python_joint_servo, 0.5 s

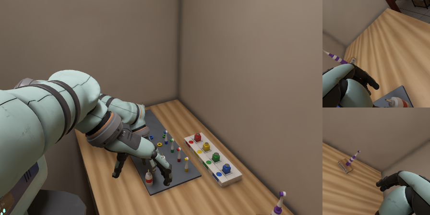R joints 135 39 -89 121 -116 93 -98, 342 33 1205, 0 0 -100, 100 0 0, 81, tips 13 -10 103, 18 89 104, 3 90 105. L joints -22 63 5 124 93 -62 -12, 297 352 899, 0 0 -100, -72 69 0, 24, tips 12 -14 104, 13 -65 105, 5 -37 62. Torso joints 313. Base. Camera 423 -310 1586, -9 84 -54, 99 10 -2
right.servo_j([2.352, 0.688, -1.554, 2.105, -2.021, 1.616, -1.708])
right.gripper.move(0.081)
right.move_thumb(0.013, -0.010, 0.103)
right.move_index(0.018, 0.089, 0.104)
right.move_middle(0.003, 0.090, 0.105)
left.servo_j([-0.387, 1.108, 0.091, 2.169, 1.622, -1.076, -0.202])
left.gripper.move(0.024)
left.move_thumb(0.012, -0.014, 0.104)
left.move_index(0.013, -0.065, 0.105)
left.move_middle(0.005, -0.037, 0.062)
torso.move(0.313)
base.move(0.000, 0.000, 0.000)

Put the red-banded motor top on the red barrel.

left.servo_j([-0.365, 1.050, 0.025, 2.113, 1.564, -1.050, -0.270])
